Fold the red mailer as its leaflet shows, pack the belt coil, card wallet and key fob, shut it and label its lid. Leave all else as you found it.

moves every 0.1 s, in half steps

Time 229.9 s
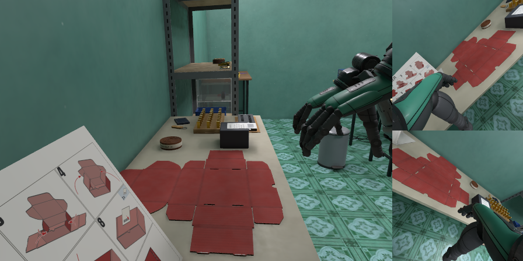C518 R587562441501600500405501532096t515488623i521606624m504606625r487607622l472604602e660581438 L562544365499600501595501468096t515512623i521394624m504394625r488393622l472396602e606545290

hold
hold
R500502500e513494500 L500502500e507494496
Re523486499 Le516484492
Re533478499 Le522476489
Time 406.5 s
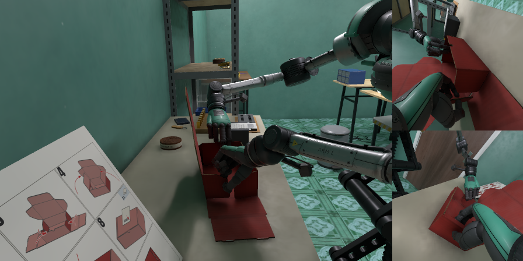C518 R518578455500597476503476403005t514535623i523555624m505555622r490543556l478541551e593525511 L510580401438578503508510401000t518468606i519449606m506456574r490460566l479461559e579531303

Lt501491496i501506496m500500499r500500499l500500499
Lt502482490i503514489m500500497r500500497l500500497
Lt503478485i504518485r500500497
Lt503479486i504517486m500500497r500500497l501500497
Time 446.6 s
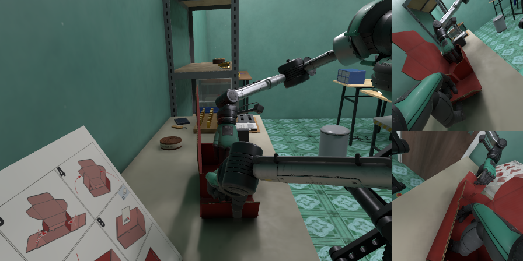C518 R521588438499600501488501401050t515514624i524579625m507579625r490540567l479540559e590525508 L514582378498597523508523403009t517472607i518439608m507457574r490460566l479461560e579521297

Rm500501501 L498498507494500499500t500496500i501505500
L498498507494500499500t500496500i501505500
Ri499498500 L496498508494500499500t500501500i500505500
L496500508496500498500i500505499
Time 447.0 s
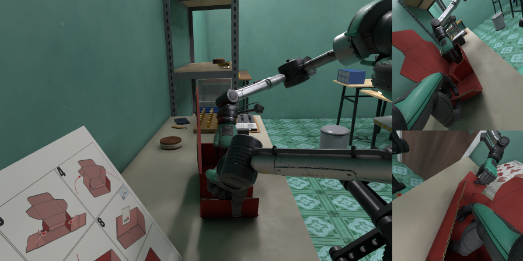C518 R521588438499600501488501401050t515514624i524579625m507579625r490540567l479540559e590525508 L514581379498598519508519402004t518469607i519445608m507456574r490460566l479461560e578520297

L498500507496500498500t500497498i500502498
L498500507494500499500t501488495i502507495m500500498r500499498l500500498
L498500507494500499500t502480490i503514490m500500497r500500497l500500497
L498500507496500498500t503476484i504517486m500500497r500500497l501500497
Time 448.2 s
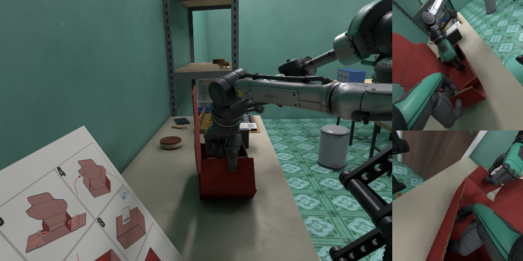C518 R522588438499600501488501401050t515514624i523579626m506579625r490540567l479540559e589525508 L515565395500599487508487401000t517466608i520452607m506451572r490459558l479460553e562512310

L495490576479500496500t504474481m500500497
L495500576482500497500r499499499l500499499e458488578
L494508546493498498500
Ri501498501m501502501 L493508495510498500500
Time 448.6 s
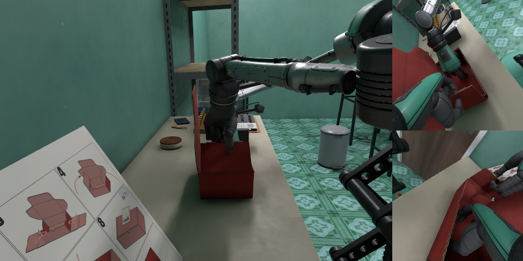C518 R522588439499600501488501401051t515514624i523580625m506580625r490540567l479540559e590525508 L515562408501596474507474404001t517466608i520452607m506449571r490458556l478459551e554508325

L493512447526498500500
L493516425535498502500
Ri500497500m500500501 L493520425538500502500
L494524435538500500500i505517483r500499499
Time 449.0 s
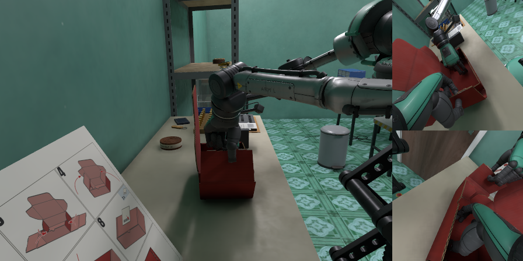C518 R522588438499600501488501401050t515514624i524579626m507579625r490540567l479540559e590525508 L515563396500600494507494400000t517466608i520452607m506450569r490458556l478458551e564512308

Ri500498500 L493520454528498500500
L495512478514498501500
Lm500501498r500499500
hold
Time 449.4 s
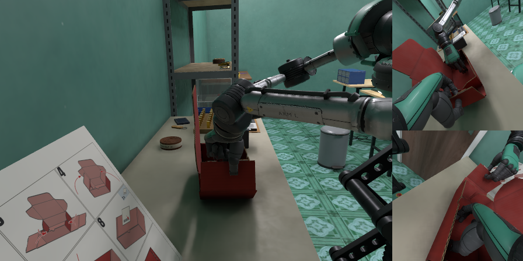C518 R522588438499600501488501401050t515514624i524579625m507580625r490540567l479540559e590525508 L515566390499600507508507401000t517466608i520452607m506451568r490457556l478458551e570514302

hold
Lt501486492i502510492m500501500
Lt500499500i500501500m500500501
Lt500501500i500499500
Rm499501500 Lt500502500i499498501
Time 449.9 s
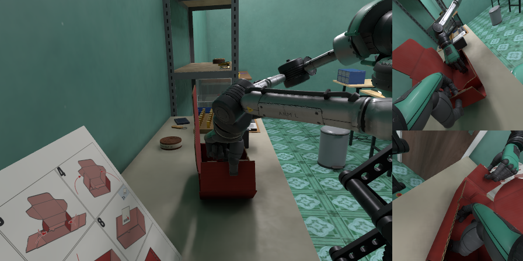C518 R522588438499600501488501401050t515514624i524579625m507580625r490540567l479540559e590525508 L514566390499600507508507401001t517467608i520452607m506451568r490457556l478458551e570514302

Lt500502499i499498500
Lt500503499i499497500
Rm499501501 L497502500t500507499i498488500m500502502r500501502l500501503
Rm500501501 Lt499510499i498483500r500503504
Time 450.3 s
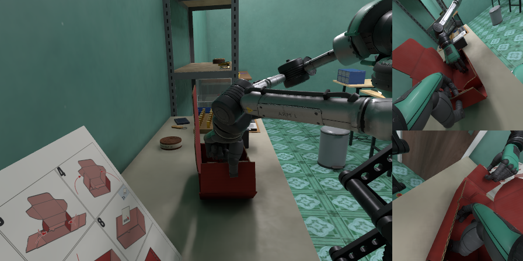C518 R522588438499600501488501401051t515514624i524579625m506580625r490540567l479540559e590525508 L514566390499600507508507401007t517471607i519446607m506451569r490457556l478459552e570514302

Lt499510501i498484501m500504504r500503505l501502506
Lt500504500m500502502r500503504
Lt500499499r500500505l500500503
Lt500496499i500499500m500502502l500500502
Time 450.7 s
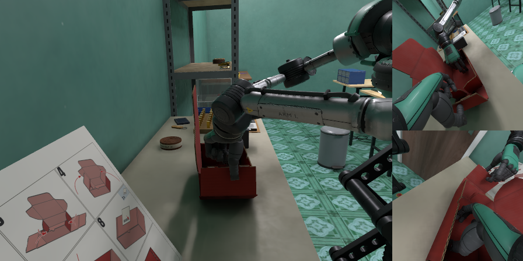C518 R522588438499600501488501401050t515514624i524579625m506580625r490540567l479540559e590525508 L514566390499600507508507401021t517479607i517431608m506455572r490461562l478461557e570514302

Rm500500501 Lr500499503
Lr500500502
L497496503l501500501
L497484503
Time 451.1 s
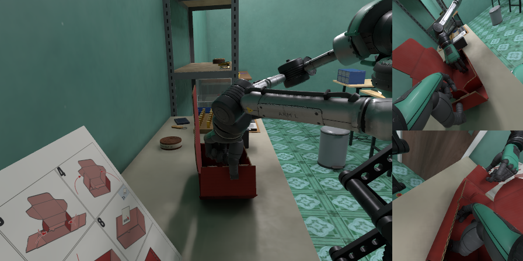C518 R522588438499600501488501401050t515514624i524579625m506579625r490540567l479540559e590525508 L514565390499600507508507401017t517476607i517430608m506457574r490460566l478461559e570514302

L497472503
L497464500
L498456507499502498500e492478499
L500446518494502499500
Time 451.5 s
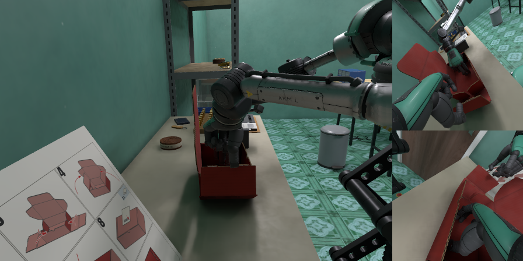C518 R522588438499600501488501401050t515514624i524579625m506579625r490540567l479540559e590525508 L514558390499600507507507401017t517476606i517430608m506457574r490460566l479461559e569511301

L502440512496502498500
L501440489504504499500
Ri500498501 L500456462516506500500
L499480439527506501500
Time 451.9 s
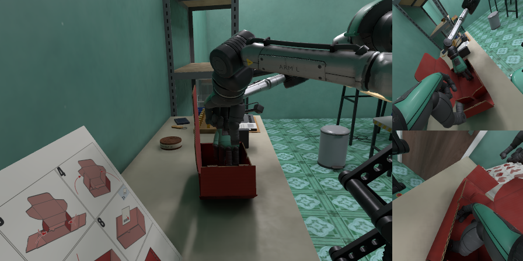C518 R521588438499600501488501401050t515514624i524579625m506580625r490540567l479540559e589525508 L515546388499599510504510401017t517476606i517430608m506457574r490460566l479461559e570508299

Rm500500501 L497496430531506500500
L494502430530504499500
L495502450523504499500
L497502477
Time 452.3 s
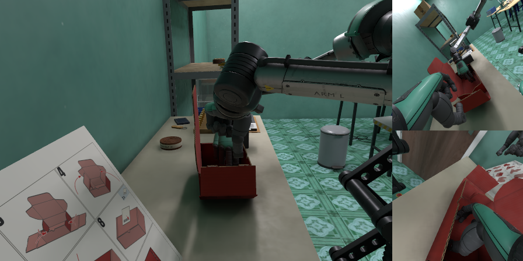C518 R521588438499600501488501401050t515514624i524579626m506579625r490540567l479540559e590525508 L515545376499596529501529404017t517476606i517430608m506457574r490460566l479461559e580509291

hold
hold
hold
hold
Ri500499500 Lt501501501i500499502m500500501
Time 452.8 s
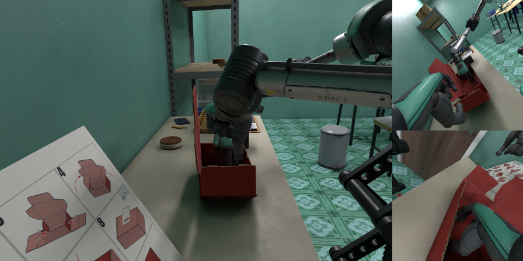C518 R521588438499600501488501401050t515514624i524579626m506579626r490540567l479540559e590525508 L515545375500595531500531405017t517476607i517430608m506457574r490460566l479461559e581509291

Lt501506508i500492510m499499511
Lt501518517i501478517m498490532
Lt501529515i503470513m499462546
Lt498529507i506475504m501441536
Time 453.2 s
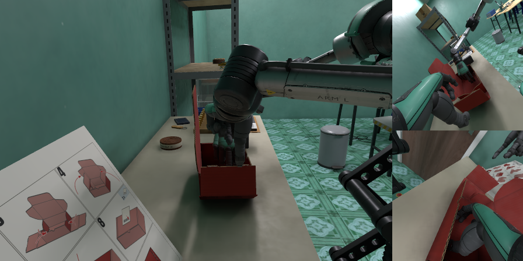C518 R521588438499600501488501401050t515514624i524579625m506579625r490540567l479540559e590525508 L515545375500595531500531405066t518499624i519402625m504434618r490460566l479461559e581509291

Lt498517501i506488500m502455517
Lt498508499i504495499m502473502
Lt499503499m500489500
Lm500494500
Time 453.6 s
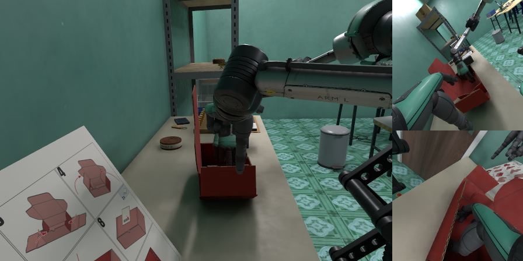C518 R521588438499600501488501401050t515514624i524579625m506579625r490540567l479540559e590525508 L515545375500595531500531405096t516512623i524394624m506395626r490460566l479461559e581509291

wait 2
Rm501501501
hold
Lt500492502i500507502m500502500
R506520508i499499500 L496504501t500486502i500512502m500508500
R506516508 L497506500t499484501i500515501m500511500
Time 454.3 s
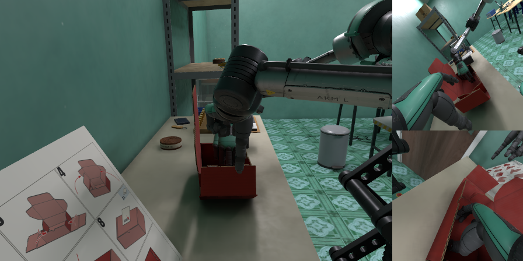C518 R521588438499600501488501401050t515514624i524579625m507580625r490540567l479540559e590525508 L515545375500595531500531405096t516508624i524398625m506395626r490460566l479461559e581509291

R505516506m500500501 L498508501t499488500i500510500m500511500
L498506501t500490500i500509500m500511500
L498506501t500488500i500510500m500512500
Ri500498500 L498506501t500487500i500509500m500512500
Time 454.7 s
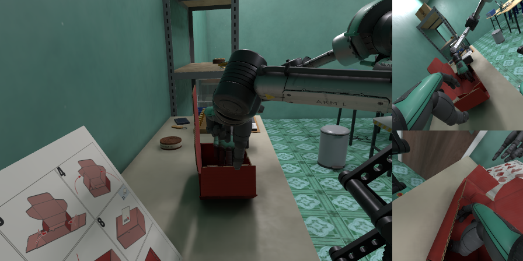C518 R522588439499600502488502401051t515514624i523580625m506580625r490540567l479540559e590525508 L515546375500595531500531405061t515490625i524415626m506412626r490460566l479461559e581510291

L498506501t500496500i500509500m500512500
L498506501t500498500m500505500
R504516507 L498506501t500498500i500505500m500506500
L498508501
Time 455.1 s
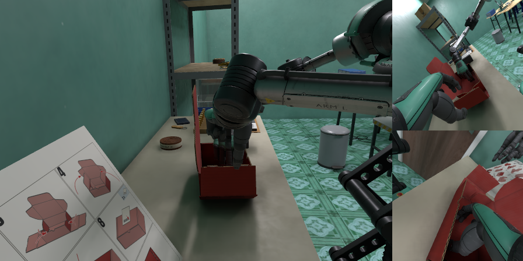C518 R522588439499600502488502401051t515514624i523580625m506580625r490540567l479540559e590525508 L515547375500595531500531405045t515483625i524424626m506423626r490460566l479461559e581510291

L498508501t500497499i500504499m500503499
Ri501497500 L498506501t501489498i499506498m500506498r500499498l500500498
Rm500499500 L498506501t500499500i500499500m501500500r500500501l500500501
L498506501t500502501m500499501r500500501
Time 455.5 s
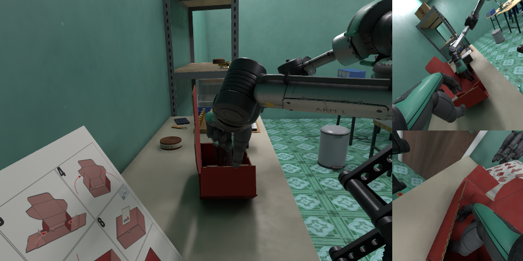C518 R522588439499600502488502401051t515514624i524580625m506580625r490540567l479540559e590525508 L515549375500595531500531405032t515476624i523429625m506428624r490460565l479461558e581510291

L500506500
Rm500499501 L500506500i500499500
Lt500501500
L498502501
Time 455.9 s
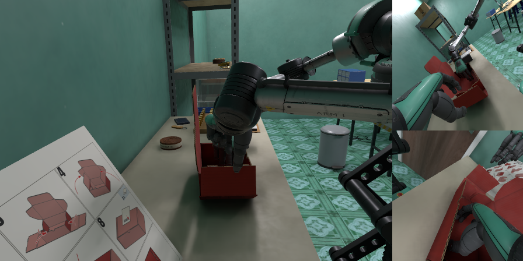C518 R522588439499600502488502401051t515514624i524580625m506580625r490540567l479540559e589525508 L515550375500595531501531405040t515480625i524426626m506426626r490460566l479461560e581511291

hold
hold
L499532496513500500500e509508498
L499564493526500500500e514524499
Ri500497500 L499582493528498500500
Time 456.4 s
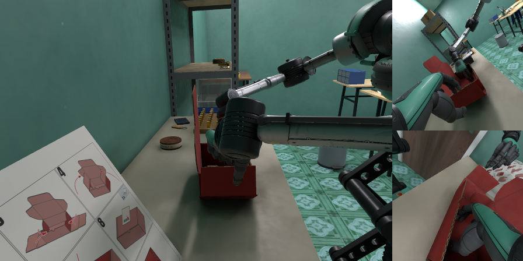C518 R522588439499600502488502401051t515514624i524579625m506580625r490540567l479540559e590525508 L515556374500592540500540408040t515481625i524425626m506426626r490460566l479461560e582513291

L499582498527500501500
Rm500498501 L499572511524500501500
L502558527520500499500
L501532546516500500500
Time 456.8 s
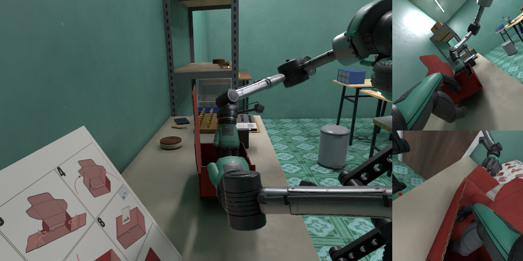C518 R522588438499600502488502401050t515514624i524579625m506580625r490540567l479540559e590525508 L515572378500582557501557418040t515481625i524425626m506426626r490460566l479461560e583523295

L500508557514500501500
L499490562514500501500
L499486562516500500500
L498486561516500500500e497534528
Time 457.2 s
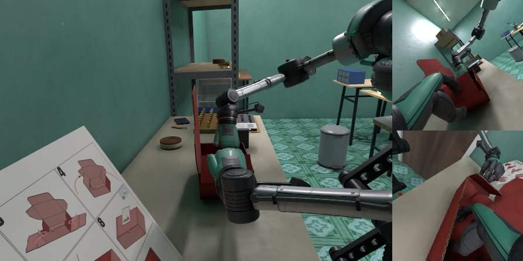C518 R522588438499600502488502401050t515514624i524579625m506580625r490540567l479540559e590525508 L515570391500575566500566425040t515481625i523426625m506426626r490460566l479461560e581529300

Ri499498501 L498492558516500500500e499542534
L499500555513498500500e499538534
R504516507 L499506550
L498506538493500501500m500499500
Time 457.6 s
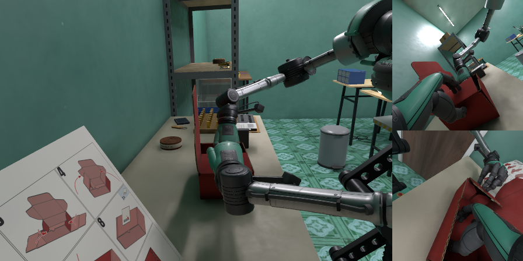C518 R522588439499600502488502401050t515514624i524579626m506580626r490540567l479540559e590525508 L515569401499570571501571430041t515481625i523426625m506426626r490460566l479461560e581537307

Rm500498500 L498506530479500499500
Ri500499500 L498504520469500500500
L499506514466500499500
Ri500499499 L499506511463500499500m500501500
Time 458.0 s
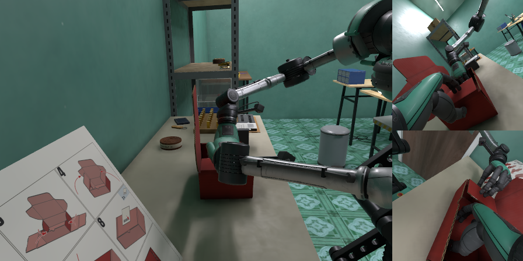C518 R522588439499600502488502401050t515514624i523579626m506579626r490540567l479540559e589525508 L515571406500585553501553415041t515481625i523426625m506425625r490460566l479461560e576532307

L499508511463502499500
L498510510464502501500e464460509
Rm501499500 L498512510464504501500
L499514508466504499500
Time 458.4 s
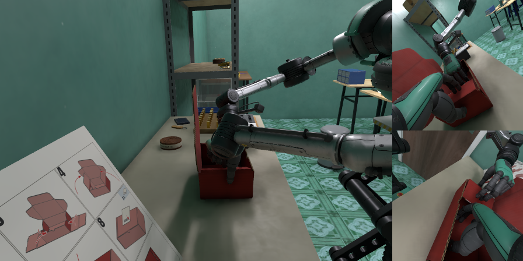C518 R522588439499600502488502401050t515514624i524579625m506579625r490540567l479540559e589525508 L515574407500596529498529404041t515481625i523426625m506425625r490460566l479461560e568523309

L499514508469504500500
L498508504482502500500
hold
Ri500499501 L499502498497500500500
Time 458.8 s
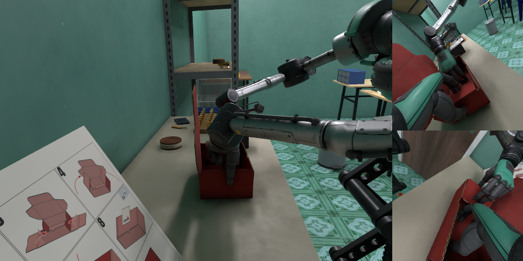C518 R522588439499600502488502401050t515514624i524579625m507579625r490540567l479540559e589525508 L515575407500598518497518402041t515481625i523426625m506425625r490460566l479461560e565521312

hold
Rm500499501 L498500501500500500500
L500502503500500500500t500496500i500503500
L498504501492502499500t500499500i500505500
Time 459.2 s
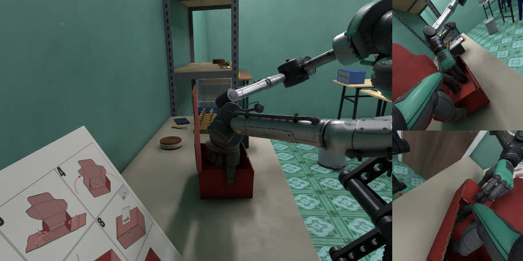C518 R522588439499600502488502401050t515514624i524579626m507579625r490540567l479540559e590525508 L516575407500599517497517401040t515481625i524427626m506425625r490460566l479461560e565520312

Rm499499500 L497506500483504501500i500505500
L498506501480506501500t501490498i500504499m500504499r500500499l500500499
L500508500480506501500t500490498i500501499r500500498l500500498
L499508498477506501500i500502499m500504499
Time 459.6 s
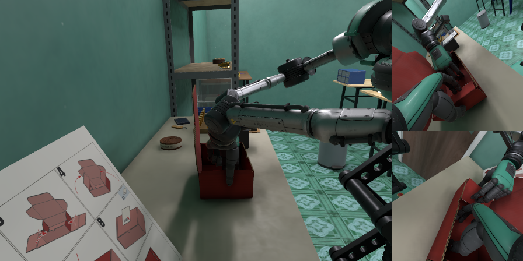C518 R522588439500600502488502401050t515514624i524580625m506579625r490540567l479540559e590525508 L515577406500600502493502400032t515476624i524429625m506428625r490460565l479461559e561518315

L500506500477506501500t500493499i500504499m500503499r500500498l500500498
L498506501478506502500i499505499m500504499r500500498
Ri500498500m500500501 L499508498480506501500t500494499i499506499m500505499
L499504498487504500500t500494499i499506499m500505499r500499498l501500499
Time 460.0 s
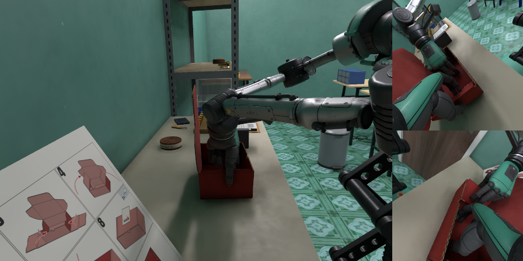C518 R522588439500600502488502401050t515514624i524580625m506579625r490540567l479540559e589525508 L516578406499599488489488401026t515472623i523431625m506431624r490460563l478461557e558516320

Lt500494499i500506499
Rm500501500 Lt501493499i500507499m500505499
L499502498503500500500t501492498i500507499m500505499l500500499
Ri501498500 L499500496516500497500t501491498i499508499m500506499e510504481
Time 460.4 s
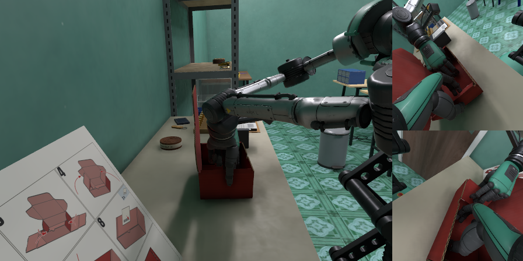C518 R522588439499600502488502401050t515514624i524580625m506579625r490540567l479540559e590525508 L516578405498599488489488401021t515470623i524434625m506434624r490459562l479460556e558515320

L500500490530500496500t500489497i499509498m500507498r500500499
L498500488536500496500t501487497i499509498
Rm500501501 L500502490537500495500t501487496i499510497m500507498l500499499
L499502493537500495500t501487496i499511497m499508498
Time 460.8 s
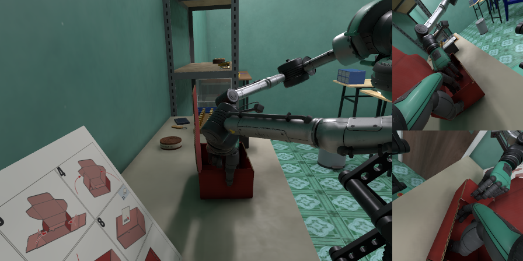C518 R522588439500600502488502401050t515514624i524580625m506579625r490540567l479540559e590525508 L516577404502599515489515402016t515466623i523435625m506436624r490459561l479460555e563520313

Ri500497501 L499502493537500495500t501486496i499512497r500500499
Rm500502501 L498504494537500495500t502485496i499512497m499508497
L498504494537500495500t502484495i498513496m500509496
Ri500497500 L499504496536500496500t502482494i498514495m500510496
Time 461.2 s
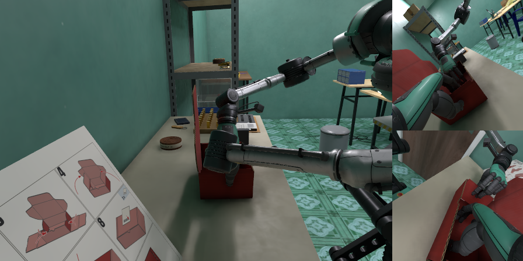C518 R522588439499600502488502401050t515514624i524579626m506579625r490540567l479540559e590525508 L515577403505591541490541409014t515465623i524436625m506437624r490459560l478460555e569527310

L500504497533500496500
L500504500522500498500t502481493i498515495m500511495r499499499l500500499
Le501504502
Lt503480492i497516494m499513494
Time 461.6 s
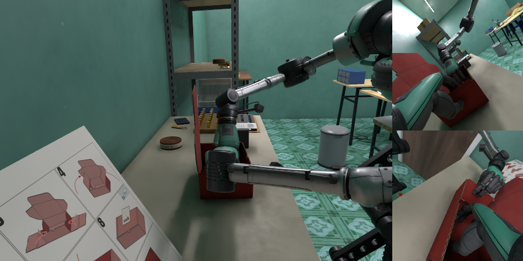C518 R522588439499600502488502401050t515514624i524579626m506579625r490540567l479540559e589525508 L515577403506586551490551415013t515465623i524436625m506437625r490458560l478459554e572531310

Rm500503500
L501502504500502500500t503478491i497518493m499514493r500500499l501500499
L499504506493502501500
L499504506487500500500t503477491i498519493m500515493
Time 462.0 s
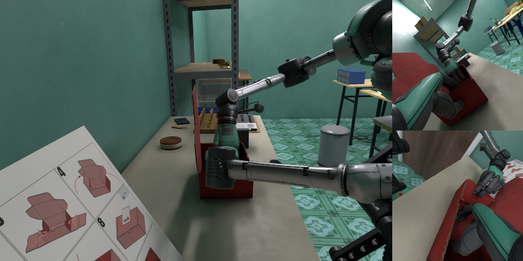C518 R522588439500600502488502401051t515514624i524579625m506581625r490540567l479540559e589525508 L515577403505588548490548413012t515464622i523436625m506437624r490458559l479459553e571530310

L501504507483500501500t503476490r500499499
L499506506480500501500
L499508506486500501500t504474488i497519492m499515492
Rm501500501 L500508503
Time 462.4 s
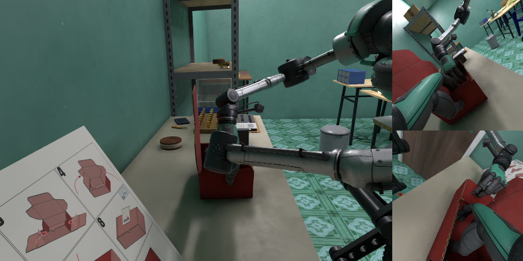C518 R522588439499600502488502401051t515514624i524579625m506581625r490540567l479540559e589525508 L515577404504593538489538408011t515464623i524438625m505439624r490458558l479459553e569527310

Lt504471487i497519492r500500499l500499499
hold
Ri499497500m500499501 Lt504470486i497520492m500515492
Lt504469485i496520491m500516492
L500508503497500500500
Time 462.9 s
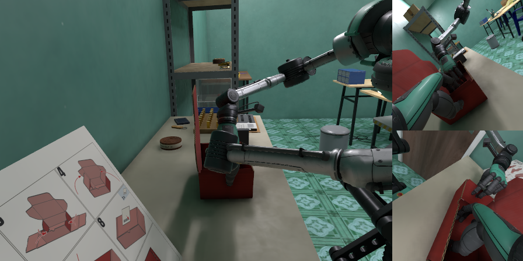C518 R522588439499600502488502401050t515514624i524579626m506580625r490540567l479540559e589525508 L515577403504593538490538408010t515464623i525438625m504439624r490458557l478459552e569527310

L499506506486502501500t505467483i496521490m501517491r500499499l500500499
Rm501499500 L498504507473502502500
Ri500498499 L499502508468500503500t505466482i496522490
L501502507470500501500
